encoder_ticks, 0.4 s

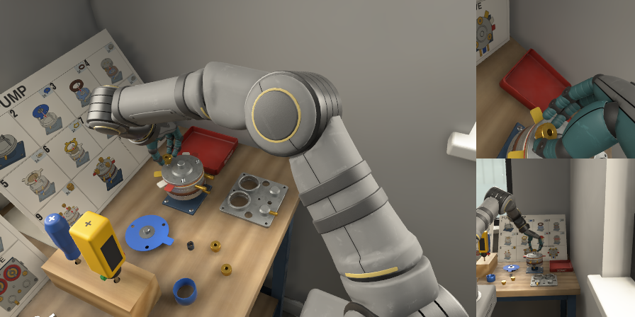R joints 40 48 38 75 -67 76 110, 536 -236 109, 1 1 -100, -12 -99 -2, 21, tips 12 22 104, 20 56 106, 6 56 105. Torso joints 573. Base. Camera 143 204 638, 33 -64 -69, -90 -43 -3
2499,2591,2483,2898,1288,2912,3297,21,12,22,104,20,56,106,6,56,105,573,0,0,2048

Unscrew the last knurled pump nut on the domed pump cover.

2402,2699,2431,2682,1351,3103,3420,21,12,22,104,20,56,106,6,56,105,573,0,0,2048
